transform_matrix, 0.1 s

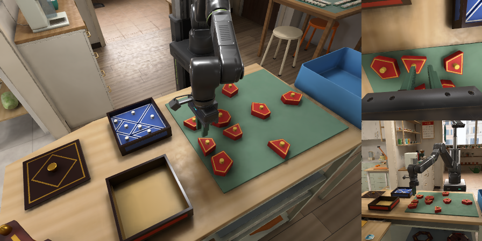R 650 -353 87, -1 0 -100, -100 3 1, 26. Base. Camera 1046 -599 616, -64 28 -72, 45 89 -6
matrix: -0.030 -1.000 -0.006 0.650 -1.000 0.030 0.002 -0.353 -0.001 0.006 -1.000 0.087; gripper: 0.026
base: 0.000 0.000 0.000

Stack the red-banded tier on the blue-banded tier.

matrix: -0.029 -1.000 -0.005 0.650 -1.000 0.029 0.002 -0.352 -0.002 0.005 -1.000 0.088
base: 0.000 -0.002 0.000
